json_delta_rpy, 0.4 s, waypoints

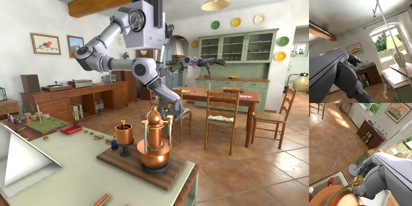R 401 -417 259, 0 -2 -100, 89 46 -1, 31, tips 14 24 125, 23 70 125, 5 69 125, -11 40 65, -27 37 59. L 457 248 426, 66 -26 -71, -75 -13 -65, 96, tips 15 12 123, 26 -105 124, 5 -106 125, -16 -106 122, -40 -102 103. Base. Camera 658 -949 467, -51 82 -25, 85 53 -1

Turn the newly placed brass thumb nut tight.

{"right": {"position": {"x": 0.7, "y": -1.4, "z": 1.8}, "rotation": {"roll": 0.7, "pitch": -0.2, "yaw": 53.4}, "grip": 0.25, "thumb": {"thumb_x": 0.6, "thumb_y": 5.5, "thumb_z": 0.0}, "index": {"index_x": 0.0, "index_y": -4.0, "index_z": 0.0}, "middle": {"middle_x": 0.0, "middle_y": -4.1, "middle_z": 0.0}, "ring": {"ring_x": -0.1, "ring_y": 0.0, "ring_z": 0.1}, "little": {"little_x": 0.0, "little_y": 0.0, "little_z": 0.7}}, "left": {"position": {"x": 0.1, "y": 0.3, "z": 0.1}, "rotation": {"roll": 0.0, "pitch": 0.0, "yaw": 0.1}}, "base": {"forward": -0.1, "left": 0.1, "turn_left": 0.0}}
